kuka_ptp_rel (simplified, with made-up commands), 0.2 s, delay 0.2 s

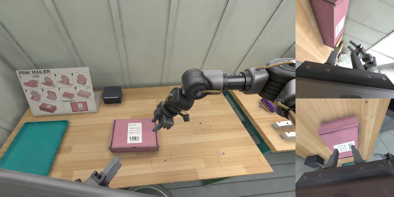R joints 87 15 -101 111 -55 -4 83, 418 18 175, -8 42 -90, -98 -18 0, 40. L joints -12 45 -97 139 70 4 -94, 235 151 155, 89 -42 -17, 21 3 98, 40. Torso joints 816. Base. Head 8 49. Camera 127 10 709, 64 9 -76, 14 -99 0

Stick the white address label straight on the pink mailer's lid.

R: PTP_REL {A1 -0.01, A2 0.21, A3 0.01, A4 0.07, A5 0.01, A6 0.05, A7 -0.14}
L: PTP_REL {A1 -0.01, A2 -0.09, A3 0.01, A4 0.01, A5 0.00, A6 -0.05, A7 -0.12}
